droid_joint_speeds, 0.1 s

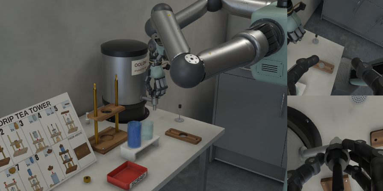R joints 104 -8 -127 68 -57 26 1, 587 47 912, 1 0 -100, -98 21 -1, 36, tips 0 -24 144, 23 20 146, 0 29 147, -23 16 145. L joints 59 76 -36 128 -70 38 173, 405 184 1152, -1 -76 -65, -95 -19 24, 54, tips 0 37 145, 23 -99 132, 0 -35 147, -23 -99 132. Torso joints 761. Base. Camera -279 1543 1594, 49 -79 -37, -85 -53 1

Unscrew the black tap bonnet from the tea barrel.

[0.03, -0.09, -0.03, -0.11, -0.09, 0.16, -2.06, 0.84, 0.000, 0.000, 0.000, 0.000, 0.000, 0.000, 0.000, 0.000, 0.000, 0.000, 0.000, 0.000, 0.04, -0.01, 0.01, -0.01, -0.03, 0.03, 0.02, 0.57, 0.000, 0.000, 0.000, 0.000, 0.000, 0.000, 0.000, 0.000, 0.000, 0.000, 0.000, 0.000, -0.016, 0.000, 0.000, 0.00]
